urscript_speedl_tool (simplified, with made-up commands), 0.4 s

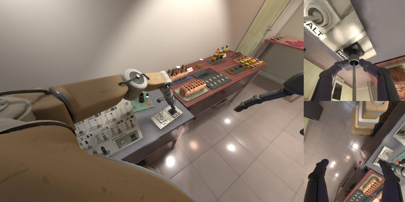R 323 239 148, 0 100 0, -87 0 50, 126, tips 0 -74 146, 0 74 147. L 159 598 466, 37 93 4, -12 0 99, 22, tips 0 19 145, 0 -20 146. Base. Head 30 48. Camera 678, 0 75 67, 100 0 0

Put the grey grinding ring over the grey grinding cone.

right: speedl(in_tool([0.000, 0.000, 0.000, 0.00, 0.00, 0.00]), a=5)
right: rq_move(0)
right: set_thumb([0.000, 0.000, 0.000])
right: set_index([0.000, 0.000, 0.000])
left: speedl(in_tool([0.007, -0.001, 0.024, 0.00, 0.00, 0.00]), a=5)
left: rq_move(241)
left: set_thumb([0.000, 0.000, 0.000])
left: set_index([0.000, 0.000, 0.000])
set_base([0.000, 0.000, 0.000])
set_head([0.00, 0.00])
